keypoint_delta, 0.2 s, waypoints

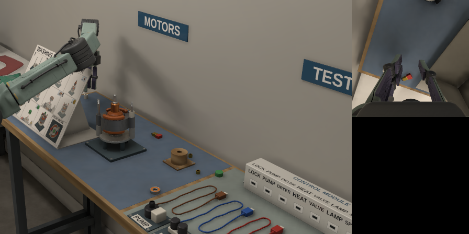R -342 696 1977, -5 100 -5, -36 -6 -93, 38. Base. Camera 791, 1 38 92, 100 -4 0

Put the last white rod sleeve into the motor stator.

R489519539500500499500500499
